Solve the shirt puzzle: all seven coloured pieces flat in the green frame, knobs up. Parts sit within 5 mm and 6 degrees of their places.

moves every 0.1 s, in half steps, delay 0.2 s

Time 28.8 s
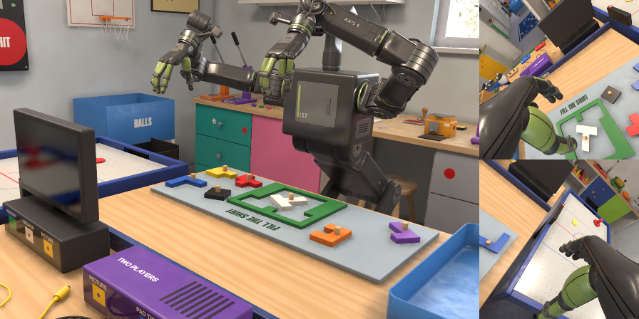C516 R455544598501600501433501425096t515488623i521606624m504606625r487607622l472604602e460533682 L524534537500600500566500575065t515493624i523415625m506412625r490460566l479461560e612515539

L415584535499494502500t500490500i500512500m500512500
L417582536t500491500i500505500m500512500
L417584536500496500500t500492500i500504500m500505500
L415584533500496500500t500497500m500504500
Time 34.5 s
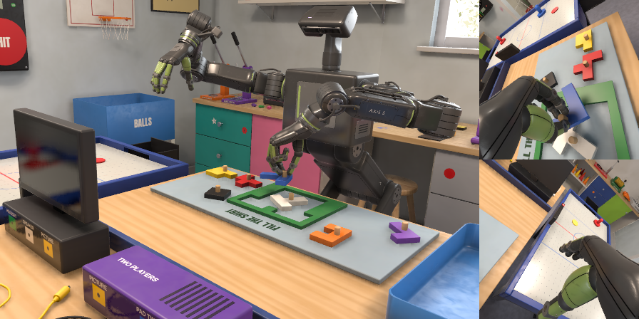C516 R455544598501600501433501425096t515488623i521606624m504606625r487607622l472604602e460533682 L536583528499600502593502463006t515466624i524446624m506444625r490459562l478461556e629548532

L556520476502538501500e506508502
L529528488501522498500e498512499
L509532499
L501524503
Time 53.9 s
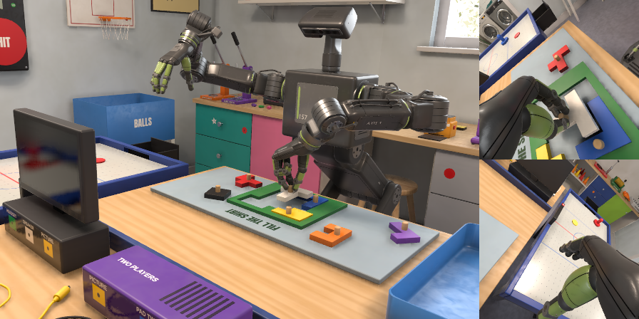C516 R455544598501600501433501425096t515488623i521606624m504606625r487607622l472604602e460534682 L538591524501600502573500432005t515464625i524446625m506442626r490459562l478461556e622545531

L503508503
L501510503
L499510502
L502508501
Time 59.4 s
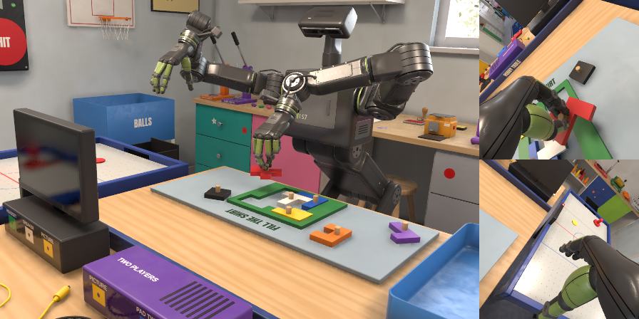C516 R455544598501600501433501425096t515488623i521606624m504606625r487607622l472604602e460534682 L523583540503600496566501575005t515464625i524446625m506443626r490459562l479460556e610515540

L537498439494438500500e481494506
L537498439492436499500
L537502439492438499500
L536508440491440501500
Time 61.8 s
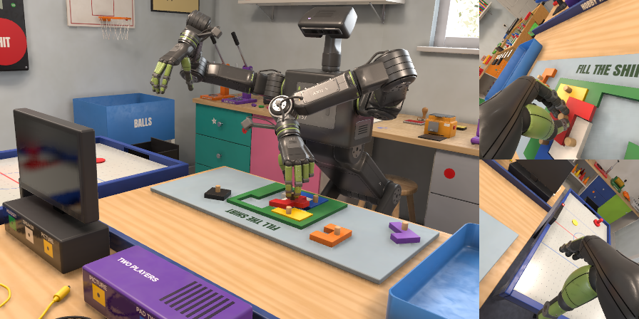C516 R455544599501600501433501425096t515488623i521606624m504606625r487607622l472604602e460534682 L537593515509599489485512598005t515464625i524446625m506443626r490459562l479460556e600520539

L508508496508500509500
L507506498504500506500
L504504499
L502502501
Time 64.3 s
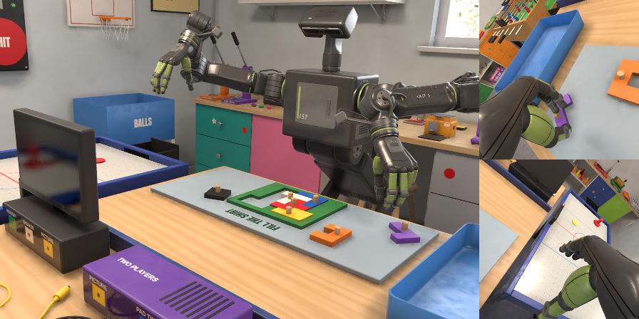C516 R455544598501600501433501425096t515488623i521606624m504606625r487607622l472604602e460534682 L586586487500600500475500597025t515473624i524433625m506433625r490459566l479461559e654534541

L507504498
hold
hold
hold
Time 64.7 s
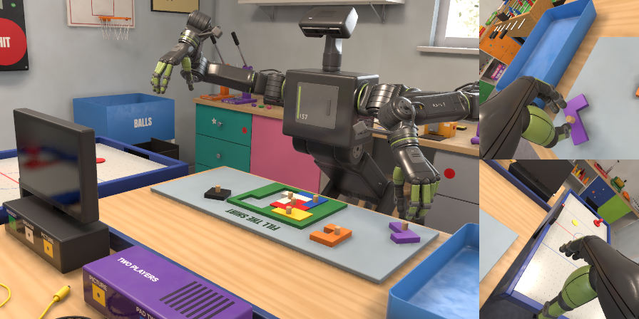C516 R455544598501600501433501425096t515488623i521606624m504606625r487607622l472604602e460534682 L596590481500600501473500596025t515473624i524433625m506433625r490459566l479461559e658538542

hold
L499496504
hold
L497496503
hold
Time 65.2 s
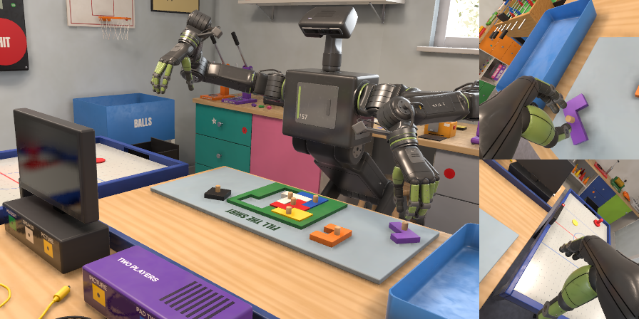C516 R455544598501600501433501425096t515488623i521606624m504606625r487607622l472604602e460534682 L596590482500600500473500596025t515473624i524433625m506433625r490459566l479461559e658538542

hold
L501498503
L501504503t500496500i500506500m500505500
L504516501
L504526501t500496500i499506500m500505500
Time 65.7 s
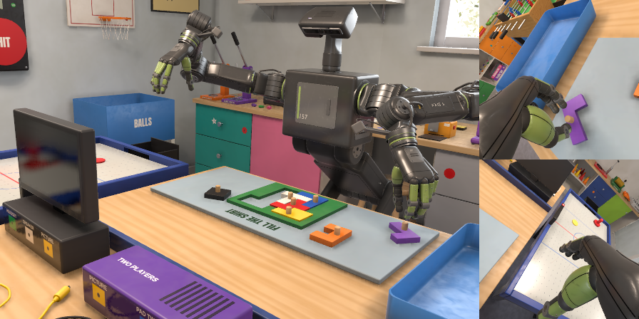C516 R455544598501600501433501425096t515488623i521606624m504606625r487607622l472604602e460534682 L596590482500600500473500596025t515473624i524433625m506433625r490459566l479461559e658538542

L502528501t500497500i499506500m500505500
L499520502t500497500i500506500m500505500
L501508503t499497501i500506500m500505500
Lt499496501i500506500m500505500
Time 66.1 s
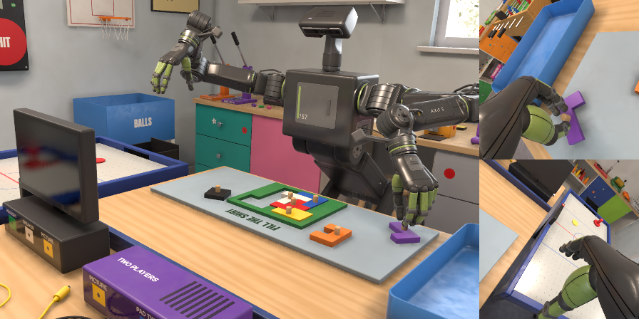C516 R455544598501600501433501425096t515488623i521606624m504606625r487607622l472604602e460534682 L596595481500600500473500596014t516469624i524441626m506440625r490459566l479461559e658539542

Lt500495500i500505500m500505500
Lt500497499i500502499m500501499
Lt501493497i499503498m500502498r500500498l500500499
Lr500500497l500500497
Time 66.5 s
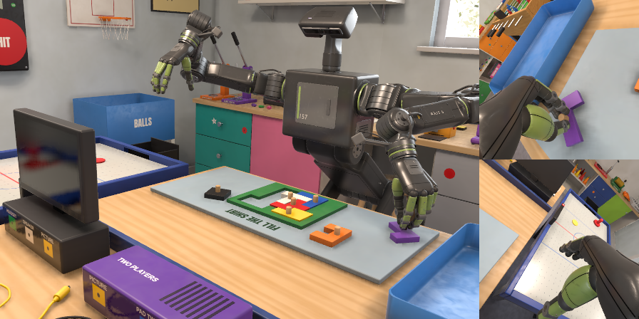C516 R455544598501600501433501425096t515488623i521606624m504606625r487607622l472604602e460534682 L596596481500600500473500596006t515466625i524447626m506444626r490459566l479461559e658540542

Lt501494498
Lm500503499r500500497l501500498
L499490502t500496499m500502499r499500497l500499498
L499476502
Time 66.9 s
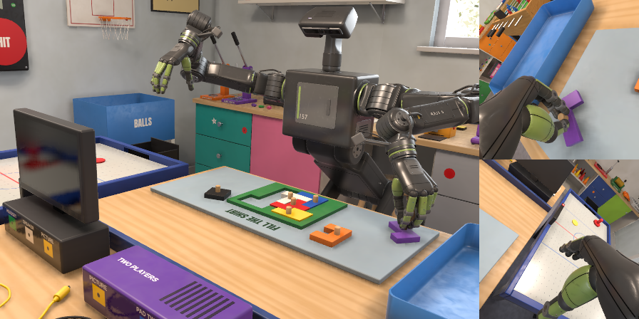C516 R455544598501600501433501425096t515488623i521606624m504606625r487607622l472604602e460534682 L596596481500600500473500596005t515465624i524447626m506444625r491459564l479461557e658540542

L499462502i499502499r500499499
L499452502
L494454504499508502500t501497499l501500501
L482462509499520502500r500500501
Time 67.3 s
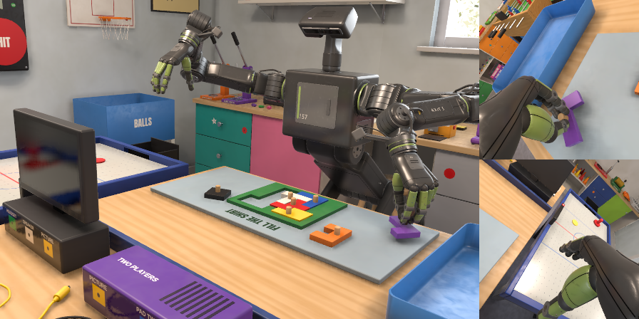C516 R455544598501600501433501425096t515488623i521606624m504606625r487607622l472604602e460534682 L596592481500600500473500596005t515465624i524447625m506444625r490459561l478460555e658539542

L462474519502536501500
L438480528502554501500
L426486534501564503500e494492498
L421492535501568504500e492490498
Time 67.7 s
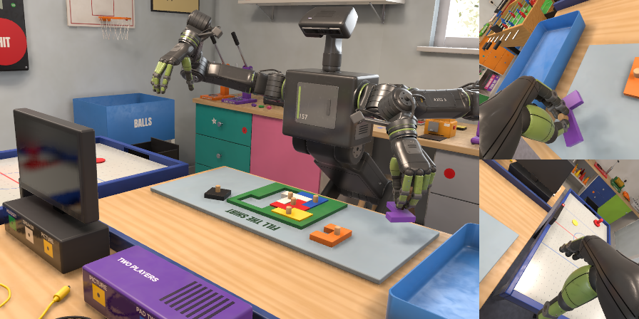C516 R455544598501600501433501425096t515488623i521606624m504606625r487607622l472604602e460534682 L594585483499600500483500599006t515466624i524446625m506444625r490459561l479460556e659538543

L423494536503568505500i500502500
L423498536503568505500
L421498535503568505500
L421496535503568505500
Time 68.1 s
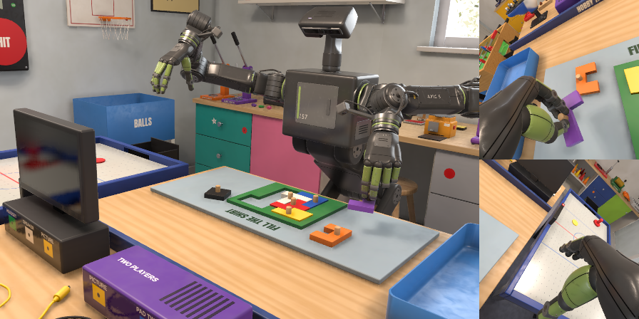C516 R455544598501600501433501425096t515488623i521606624m504606625r487607622l472604602e460534682 L578583490499600502530498595006t515466624i524446625m506444625r490459562l479460556e657536542

L423496536501568504500
L423498536500568506500e454496481
L423498536502568507500e447496481
L423496536502568507500
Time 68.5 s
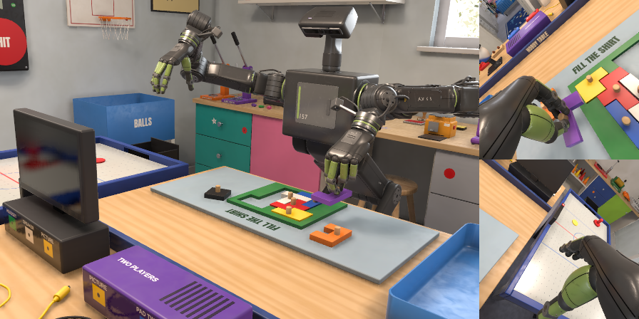C516 R455544598501600501433501425096t515488623i521606624m504606625r487607622l472604602e460534682 L561583497498600505573498568006t515466624i524446626m506444625r490459562l479460556e650536539

L423496536500568506500
L423498536500568506500
L424498534500568506500
L423498536499568508500
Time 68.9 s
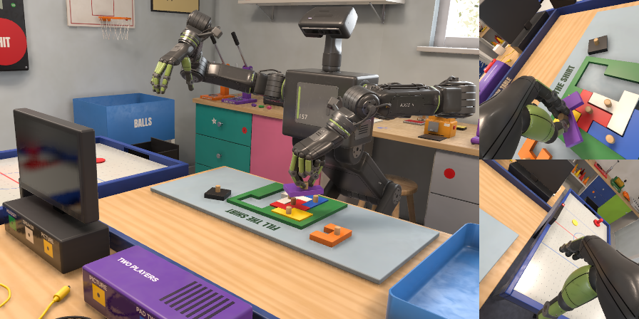C516 R455544598501600501433501425096t515488623i521606624m504606625r487607622l472604602e460534682 L541583506497600507598502518006t515466624i524446626m506444625r490459562l479460556e637536534

L423500536499568508500e388518495
L423506536499568508500e376516506
L433510531499560508500
L455518521498546506500
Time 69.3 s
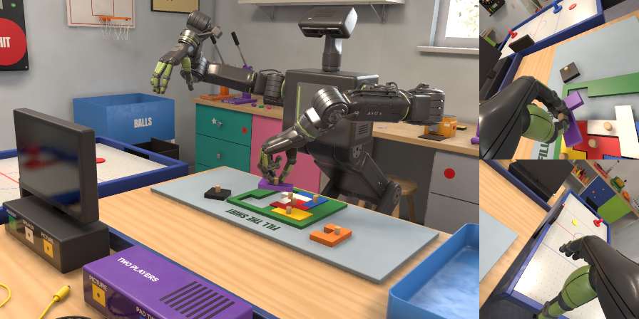C516 R455544598501600501433501425096t515488623i521606624m504606625r487607622l472604602e460534682 L525583513496599509594507468006t515466624i524446626m506444625r490459562l479460556e615541532

L475522511499528504500
L492532504
L501528503
hold
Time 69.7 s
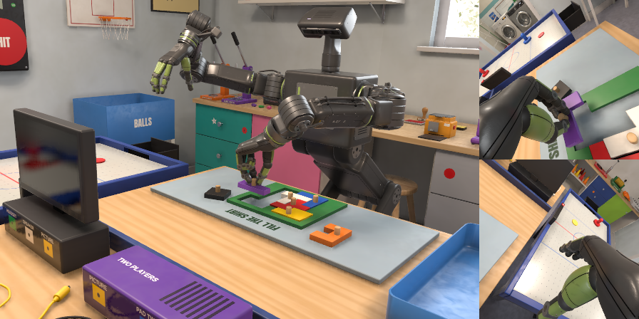C516 R455544599501600501433501425096t515488623i521606624m504606625r487607622l472604602e460534682 L514587519495599511577510437006t515466624i524446626m506444625r490459562l479460556e596545535

hold
hold
hold
hold
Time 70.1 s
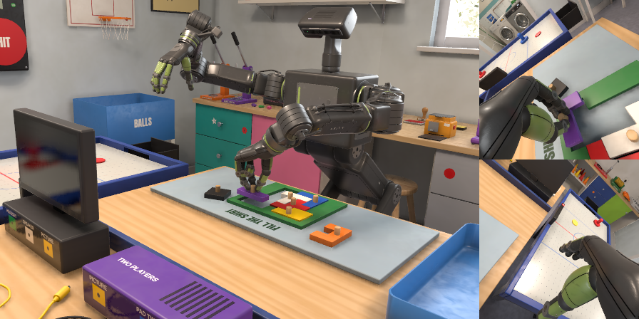C516 R455544599501600501433501425096t515488623i521606624m504606625r487607622l472604602e460534682 L513591519495599510577510437006t515466624i524446626m506444625r490459562l479460556e595547535

hold
L504498499
hold
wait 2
L502500501501502503500
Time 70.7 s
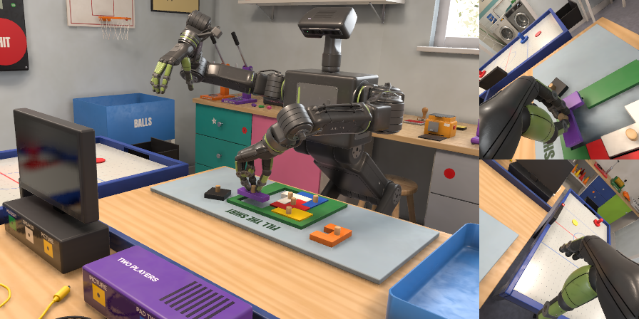C516 R455544598501600501433501425096t515488623i521606624m504606625r487607622l472604602e460534682 L514591518495599510577510437006t515466624i524446626m506444625r490459562l479460556e596547535

L504502499506506508500
L504502499507506511500
L504502501
L502502501
L501506503
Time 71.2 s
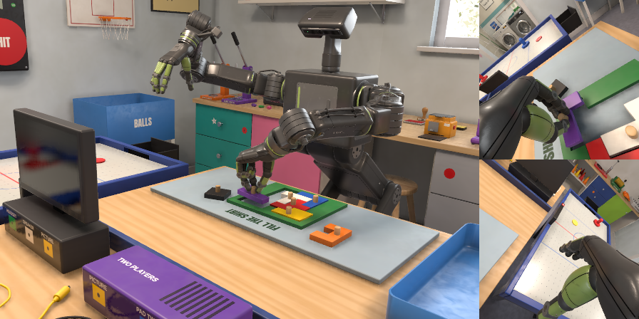C516 R455544598501600501433501425096t515488623i521606624m504606625r487607622l472604602e460534682 L514591518491599514574516435006t515466624i524446626m506444625r490459562l479460556e596549535

L501508503
L502510501
L503506497t499497500i499503499
L502500494
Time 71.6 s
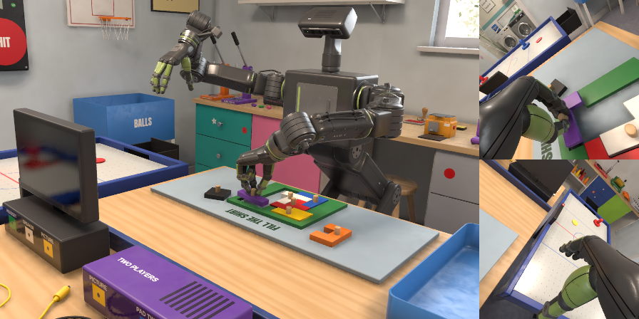C516 R455544598501600501433501425096t515488623i521606624m504606625r487607622l472604602e460534682 L514593518491599514574516435006t515466624i524446626m506444625r490459562l479460556e596550535

L501500496494500498500
L501502503489500496500
L500504506487500496500
L498506508491500495500
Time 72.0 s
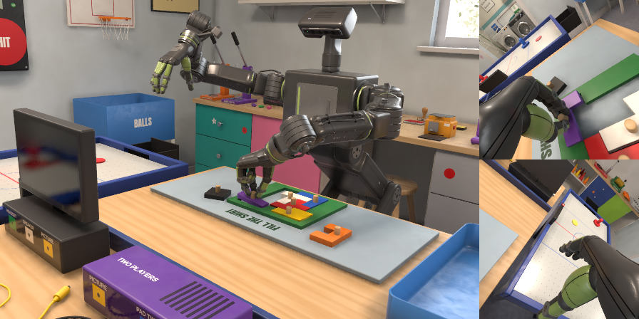C516 R455544598501600501433501425096t515488623i521606624m504606625r487607622l472604602e460534682 L514594517491599514574516435006t515466625i524447626m506444625r490459562l479460556e595550535

L498506506
L499502504498502499500
hold
L502500501
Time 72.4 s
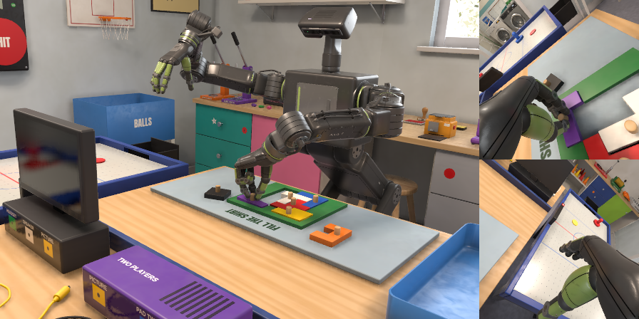C516 R455544599501600501433501425096t515488623i521606624m504606625r487607622l472604602e460534682 L513596518494600506575508434006t515466625i524447626m506444625r490459562l479460556e596549535

hold
hold
Lt501497499i499502499
Lt500498500i500501500m500501500
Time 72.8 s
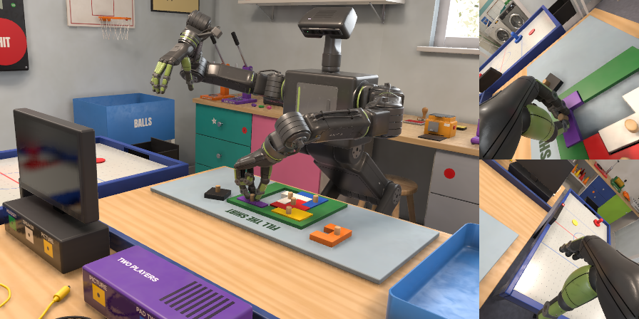C516 R455544599501600501433501425096t515488623i521606624m504606625r487607622l472604602e460534682 L513596518494600506574508433006t515466625i524447626m506444625r490459562l479460556e596550535

L501496503t500501500i500499500m500499500
Lt500503500i500498500m500498500
L502492501t500504500i500495500m500495500
L502476501t500509500i500485501m500490500r500500501l500500501e497484501
L496458507500496500500t500505500i500488500m500492500r500500502l500500502e497472501
L458458531497478497500i500493499r500501503
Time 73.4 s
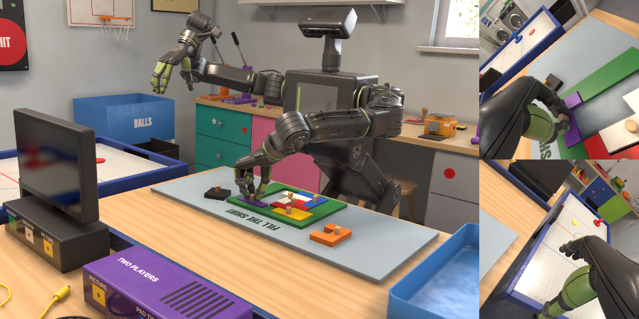C516 R455544598501600501433501425096t515488623i521606624m504606625r487607622l472604602e460534682 L513596518494600506574508433011t515469625i524444626m506442625r490459562l479460556e596549535

L419472555496460492500r500500502l500500502
L397486569494454492500r500500502
L403506565494456492500r500500501l500501501e446472524
L440506541495472496500t500499499
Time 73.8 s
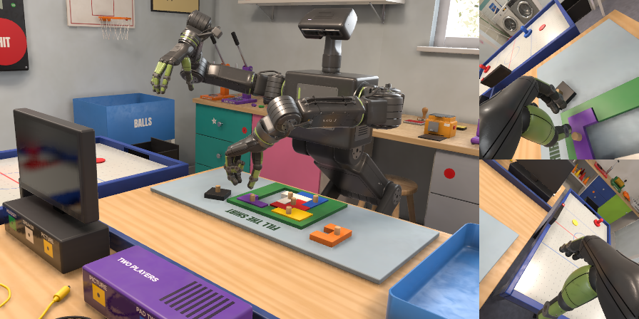C516 R455544598501600501433501425096t515488623i521606624m504606625r487607622l472604602e460534681 L504588524496600504584505446025t515474625i524433625m506434625r490459565l479460558e593543536

L480502515l500501501
L503500499
hold
hold
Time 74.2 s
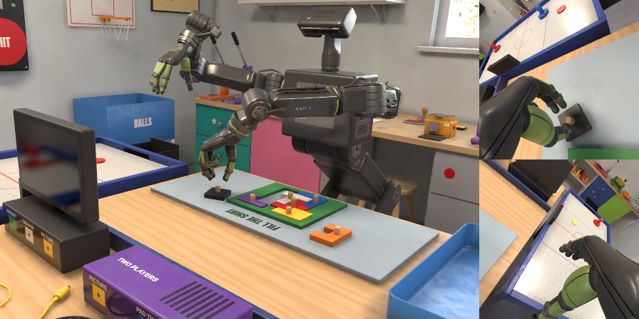C516 R454544599501600501433501425096t515488623i521606624m504606625r487607622l472604602e460534682 L491589533500600500593500464025t515473624i524433625m506434625r490459566l478461559e586539539

L502498501500498500500
L502506501t500496500i500505500m500505500
L502518501
L504526501i500505500m500505500
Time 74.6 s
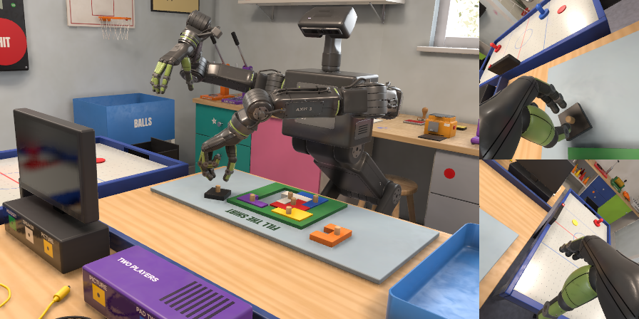C516 R455544598501600501433501425096t515488623i521606624m504606625r487607622l472604602e460534682 L491589533500600500593500464025t515473624i524433625m506434625r490459566l478461560e586539539

L504528501t500497500i500505500m500505500
L502522501t500497500i500505500m500505500
Li500505500m500505500
Lt500497501i500505500m500506500
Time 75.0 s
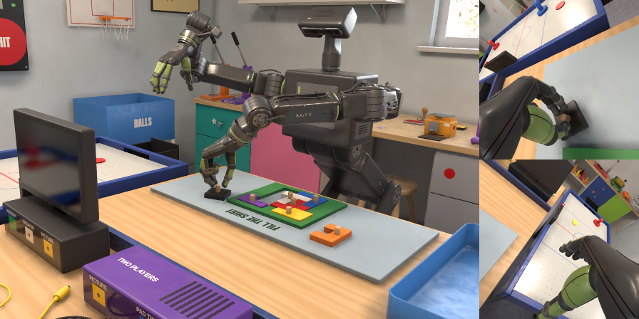C516 R455544599501600501433501425096t515488623i521606624m504606625r487607622l472604602e460534682 L491595533500600500594500465014t515469624i524439625m506440626r490459566l478461560e586542539

Lt500497501i500505500m500506500
Lt500501500i500506500m500500499
Lt500495498i499502499m500502498l501500499
Lt500493498r500500498l501499498
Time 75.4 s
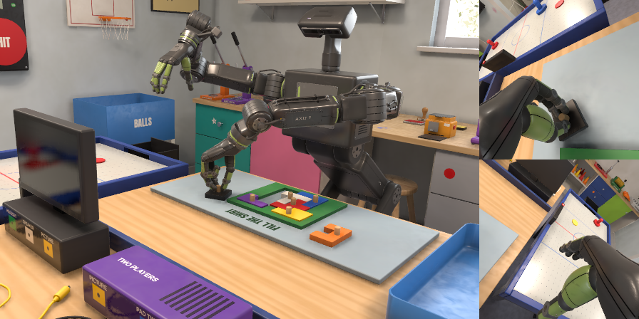C516 R455544599501600501433501425096t515488623i521606624m504606625r487607622l472604602e460534682 L491596533500600500594500465007t515467625i524445626m506445626r490459566l478461560e586543539

Lt501492498i499501499m500504499r500500497l501500497
hold
L504490501i499504499r499500497l500500498
L504478501t500494499m500503499
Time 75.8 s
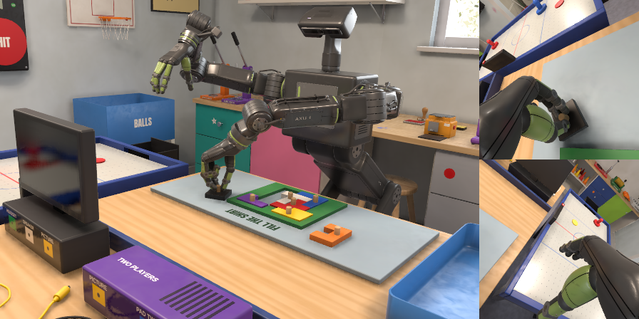C516 R455544599501600501433501425096t515488623i521606624m504606625r487607622l472604602e460534682 L491596533500600500594500465006t515466625i524445626m506445625r490459564l479461558e586543539

L502462501t500495499i499503499l500499499
L502452501
L507454498499494502500e506470500
L516466497501482503500
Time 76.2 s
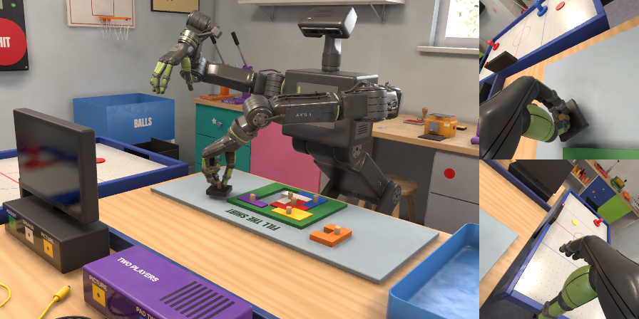C516 R455544599501600501433501425096t515488623i521606624m504606625r487607622l472604602e460534682 L491592533500600500594500465005t515466625i524446626m507446626r490460561l479460556e586541539

L532474492503466503500r500500501
L551482487503450503500l500500501
L564486483505440504500m500502499
L566492484507436504500e575438502
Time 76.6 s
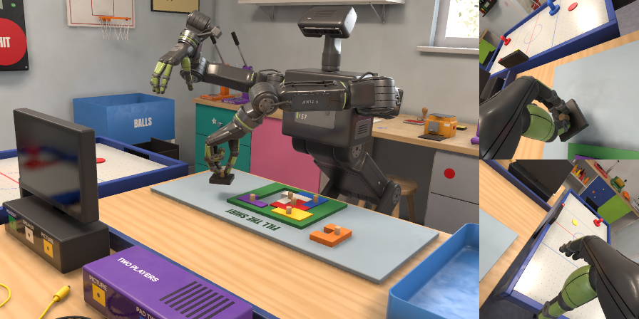C516 R455544599501600501433501425096t515488623i521606624m504606625r487607622l472604602e460534682 L494585532499600501597501478006t515466625i524446626m507446626r490459561l479460555e592534537

L566496484507436504500
L564496485508436502500e555450512
L564498485509436503500e554484501
L564504483509434503500e549500497
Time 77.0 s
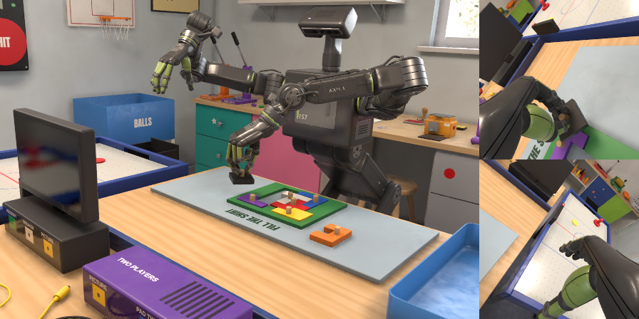C516 R455544599501600501433501425096t515488623i521606624m504606625r487607622l472604602e460534682 L508583528495600503597504523006t515466625i524445626m507446626r490459562l478460556e609522537

L556508483508442502500e537506497
L537512489506458500500e521516494
L523522495504474499500e507522492
L509532499
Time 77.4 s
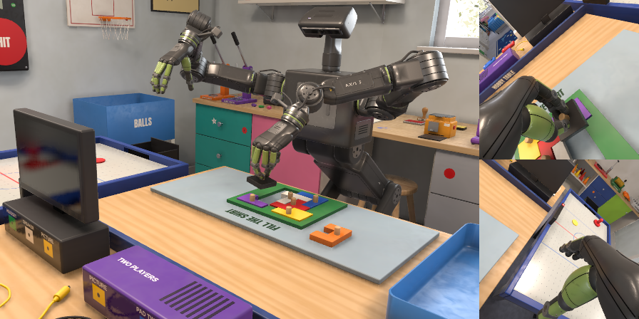C516 R455544598501600501433501425096t515488623i521606624m504606625r487607622l472604602e460534682 L521584524490599506577504564006t515466625i524445626m507446626r490459562l478460556e620520537

L502528501
L501514503
hold
hold
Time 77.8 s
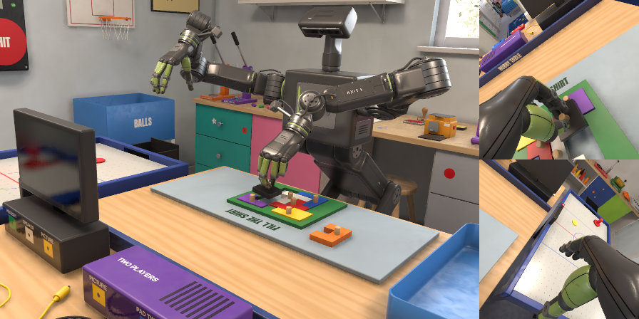C516 R455544598501600501433501425096t515488623i521606624m504606625r487607622l472604602e460534682 L523590523489599507569502572006t515466625i524445626m507446626r490459562l478460556e620524536

L502498501500498500500
hold
hold
L499498502498504499500
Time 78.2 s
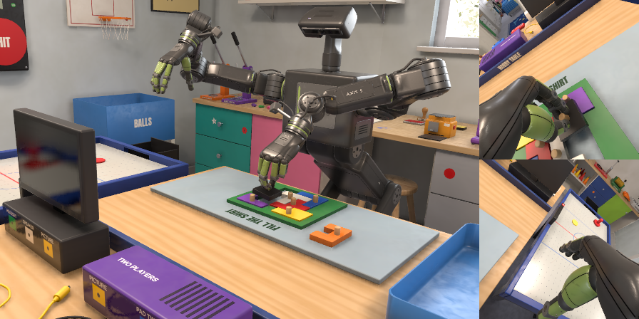C516 R455544598501600501433501425096t515488623i521606624m504606625r487607622l472604602e460534682 L523591524489599507568502573006t515466625i524445626m507446626r490459562l478460556e620524535

L499500502495508496500
L502502501495506496500
L502502501496504499500
L502504501
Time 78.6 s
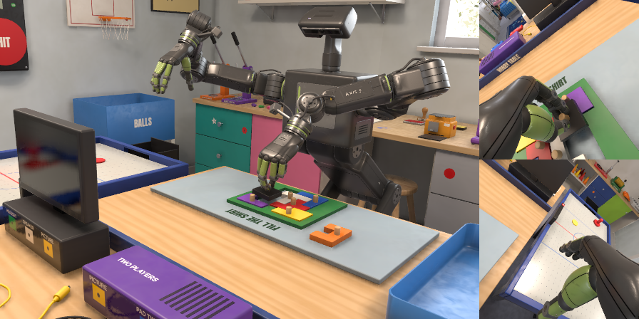C516 R455544598501600501433501425096t515488623i521606624m504606625r487607622l472604602e460534682 L523591524491600505571503571006t515466625i524445626m507446626r490459562l478460556e620524535

L502506501
L502508501
L504504499
L508500496
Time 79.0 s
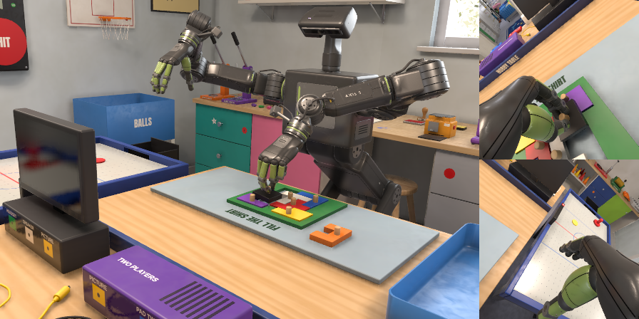C516 R455544598501600501433501425096t515488623i521606624m504606625r487607622l472604602e460534682 L523593523492600504572503570006t515466625i524445626m507446626r490459562l478460556e620525535

L505500497496500492500
L499504502490500486500
L492506504490500486500
L491508501493498489500
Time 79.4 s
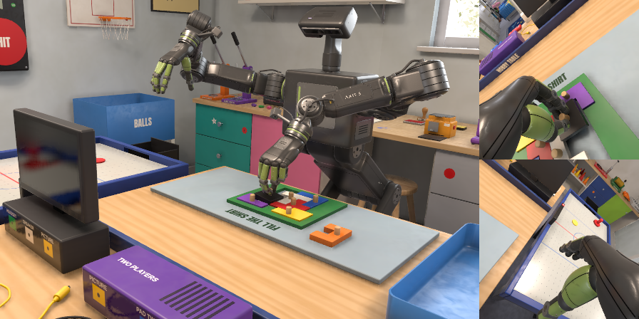C516 R455544598501600501433501425096t515488623i521606624m504606625r487607622l472604602e460534682 L524594523495600502572502570006t515466625i524445626m507446626r490459562l478460556e619525535

L494506500
L497504501499500497500
L501502503
L501502503
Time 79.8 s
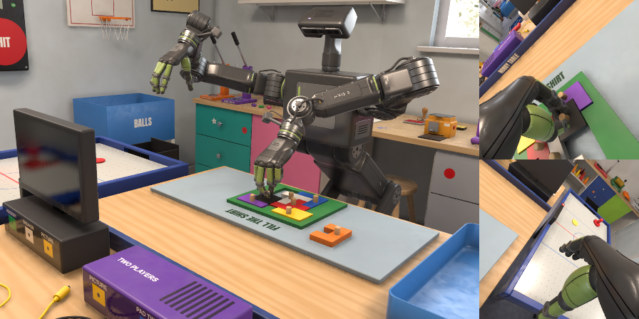C516 R455544598501600501433501425096t515488623i521606624m504606625r487607622l472604602e460534682 L523596523502600498571501570006t515466625i524446626m507446626r490459562l478460556e613524536

L502500501
hold
hold
hold
L504496499
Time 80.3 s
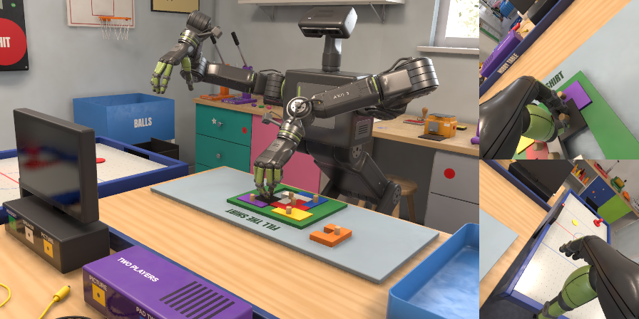C516 R455544598501600501433501425096t515488623i521606624m504606625r487607622l472604602e460534682 L523596523502600498571500570006t515466625i524445626m507446626r490459562l478460556e613524536

L506496500
hold
L502498501497500501500
L501498503493500502500
L501500504493500502500
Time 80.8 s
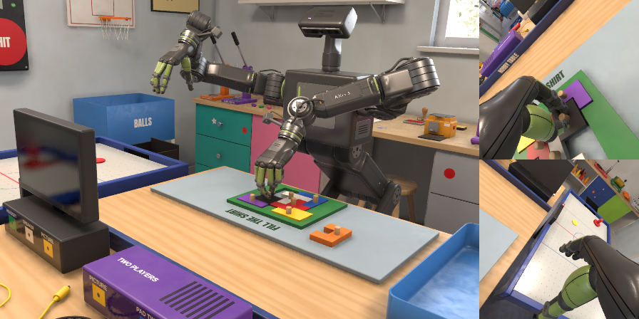C516 R455544598501600501433501425096t515488623i521606624m504606625r487607622l472604602e460534682 L523596523502600498571500570006t515466625i524445626m507446626r490459562l478460556e613524536

L497502501493500502500
L496504499
L497506501e491496501
L499506502500498500500
